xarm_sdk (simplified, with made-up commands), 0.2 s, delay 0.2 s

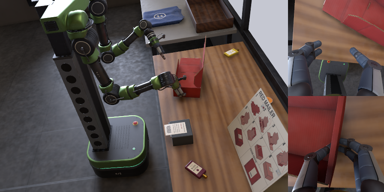R 560 -152 40, 42 10 -90, 7 -99 -8, 5, tips 0 -10 144, 12 16 144, -12 10 146. L 452 192 107, 38 -6 -92, 16 -98 12, 72, tips 0 45 145, 12 -44 147, -12 -45 147. Base. Camera 518 -1466 1235, -11 74 -67, 99 2 -15
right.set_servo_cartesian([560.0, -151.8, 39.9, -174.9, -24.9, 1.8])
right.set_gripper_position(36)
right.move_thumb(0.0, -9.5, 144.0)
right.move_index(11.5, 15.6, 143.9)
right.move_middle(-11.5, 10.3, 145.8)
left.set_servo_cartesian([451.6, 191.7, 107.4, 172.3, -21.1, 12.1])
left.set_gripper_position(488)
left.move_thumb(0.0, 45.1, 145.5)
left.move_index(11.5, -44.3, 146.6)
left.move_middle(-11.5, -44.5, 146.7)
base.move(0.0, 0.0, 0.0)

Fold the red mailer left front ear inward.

right.set_servo_cartesian([558.7, -151.6, 42.2, -174.8, -24.9, 1.7])
right.set_gripper_position(0)
right.move_thumb(0.0, 3.0, 137.9)
right.move_index(11.5, 11.8, 142.6)
right.move_middle(-11.5, -3.4, 140.0)
left.set_servo_cartesian([451.8, 191.7, 107.2, 172.3, -21.1, 12.1])
left.set_gripper_position(491)
left.move_thumb(0.0, 45.7, 145.4)
left.move_index(11.5, -44.6, 146.7)
left.move_middle(-11.5, -45.0, 146.9)
base.move(0.0, 0.1, 0.0)
